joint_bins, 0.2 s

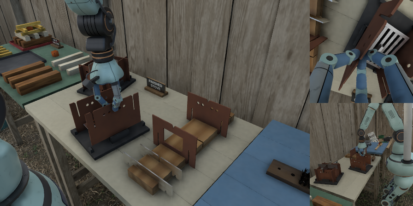R joints -14 17 130 -12 30 -55, 342 67 136, -1 -9 -100, 18 98 -9, 0, tips 0 -11 146, 5 3 146, -5 3 145. Torso joints 298. Base. Camera -39 -446 543, 63 56 -54, 65 -76 -3

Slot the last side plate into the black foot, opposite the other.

127 133 128 126 123 131 6 128 128 128 128 128 128 128 128 128 128 128 128 128
